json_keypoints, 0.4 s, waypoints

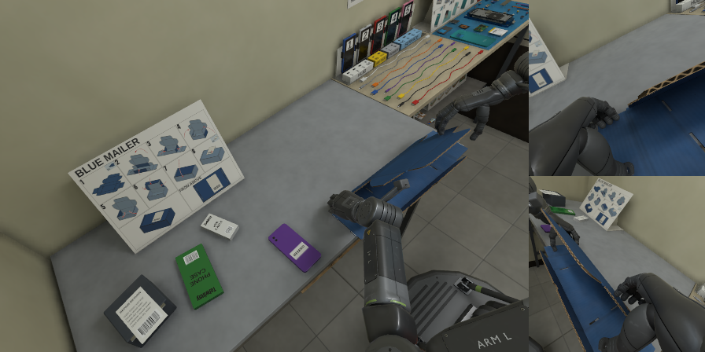R 378 -165 932, -9 30 -95, 85 52 8, 69, tips 15 4 124, 21 88 125, 4 89 125, -12 90 122, -28 91 109. L 444 190 819, 3 -26 -97, -100 0 -3, 70, tips 13 -4 124, 21 -89 125, 5 -89 125, -11 -89 121, -28 -92 108. Base. Camera 177 598 1575, 57 -31 -76, -62 -78 -14
{"right": {"points": [389.3, -201.8, 1046.1, 340.2, -188.3, 928.6, 416.4, -142.1, 936.1], "thumb": [14.6, 4.2, 124.3], "index": [21.5, 87.7, 125.4], "middle": [4.2, 89.4, 125.2], "ring": [-12.4, 89.7, 121.6], "little": [-27.5, 91.2, 108.5]}, "left": {"points": [439.9, 220.7, 934.7, 398.9, 189.8, 817.3, 488.8, 190.0, 820.3], "thumb": [13.1, -4.1, 123.9], "index": [21.3, -88.6, 125.5], "middle": [4.6, -89.4, 124.7], "ring": [-11.5, -88.7, 120.9], "little": [-27.6, -91.6, 108.4]}, "base": [0.0, 0.0, 0.000]}

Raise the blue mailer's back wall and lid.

{"right": {"points": [368.0, -206.3, 1016.0, 319.7, -198.2, 897.8, 387.2, -141.2, 907.5], "thumb": [14.8, 4.8, 124.3], "index": [20.8, 87.8, 125.4], "middle": [4.2, 90.0, 125.1], "ring": [-12.4, 90.4, 121.7], "little": [-27.6, 92.1, 108.1]}, "left": {"points": [437.5, 221.6, 921.7, 396.3, 190.0, 804.9, 484.4, 191.0, 806.8], "thumb": [15.1, -5.2, 124.2], "index": [21.3, -88.9, 125.5], "middle": [3.6, -88.6, 125.1], "ring": [-13.0, -90.5, 121.8], "little": [-27.1, -92.0, 108.7]}, "base": [0.0, 0.2, 0.000]}
